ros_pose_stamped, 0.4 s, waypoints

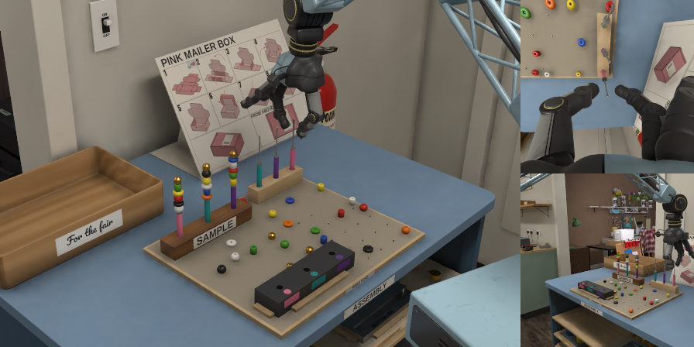R 912 -28 161, 9 4 -100, 95 31 10, 27, tips 0 -27 176, 30 122 159, 0 24 178, -30 122 159. Camera -453 796 919, 77 -42 -49, -47 -88 1
pose: {position: {x: 0.9123, y: -0.0280, z: 0.1607}, orientation: {x: 0.586, y: 0.809, z: 0.043, w: 0.026}}
gripper: {position: 0.0270}
thumb: {thumb_x: 0.0000, thumb_y: -0.0265, thumb_z: 0.1756}
index: {index_x: 0.0303, index_y: 0.1221, index_z: 0.1593}
middle: {middle_x: 0.0000, middle_y: 0.0238, middle_z: 0.1776}
ring: {ring_x: -0.0303, ring_y: 0.1221, ring_z: 0.1593}

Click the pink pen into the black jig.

pose: {position: {x: 0.9122, y: -0.0285, z: 0.0967}, orientation: {x: 0.586, y: 0.809, z: 0.041, w: 0.030}}
gripper: {position: 0.0271}
thumb: {thumb_x: 0.0000, thumb_y: -0.0266, thumb_z: 0.1757}
index: {index_x: 0.0303, index_y: 0.1259, index_z: 0.1564}
middle: {middle_x: 0.0000, middle_y: 0.0242, middle_z: 0.1777}
ring: {ring_x: -0.0303, ring_y: 0.1259, ring_z: 0.1564}
